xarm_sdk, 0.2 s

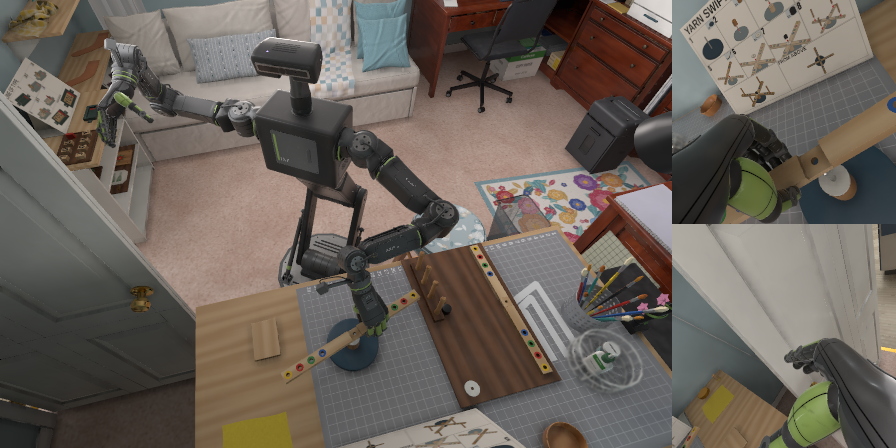R 372 -336 1386, 40 77 -49, 84 -52 -13, 96, tips 15 -12 123, 21 106 124, 4 106 125, -13 107 122, -28 104 102. L 494 398 995, 5 -1 -100, -58 -81 -2, 24, tips 13 -26 124, 20 -65 126, 3 -65 125, -13 -65 122, -28 -61 110. Base. Camera 854 493 1970, -54 -26 -80, -39 92 -3
right.set_servo_cartesian([371.7, -335.9, 1386.1, -165.4, -59.6, 45.5])
right.set_gripper_position(850)
right.move_thumb(14.9, -12.0, 123.1)
right.move_index(21.1, 105.6, 124.2)
right.move_middle(3.9, 106.3, 125.3)
right.move_ring(-12.5, 106.7, 121.6)
right.move_little(-28.1, 104.4, 102.2)
left.set_servo_cartesian([493.9, 397.6, 994.9, -178.8, -2.5, -35.8])
left.set_gripper_position(212)
left.move_thumb(13.2, -26.1, 124.0)
left.move_index(19.7, -64.9, 125.6)
left.move_middle(3.3, -65.1, 125.4)
left.move_ring(-12.9, -65.1, 122.0)
left.move_little(-27.9, -61.4, 109.5)
base.move(0.0, 0.0, 0.0)

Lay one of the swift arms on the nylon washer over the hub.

right.set_servo_cartesian([371.7, -336.2, 1386.1, -165.5, -59.6, 45.6])
left.set_servo_cartesian([487.3, 388.3, 990.1, -178.8, -3.6, -35.8])
left.set_gripper_position(82)
left.move_thumb(13.1, -58.3, 111.1)
left.move_index(19.8, -46.0, 118.9)
left.move_middle(4.1, -55.5, 121.9)
left.move_ring(-12.4, -59.8, 120.5)
base.move(0.0, 0.1, 0.0)
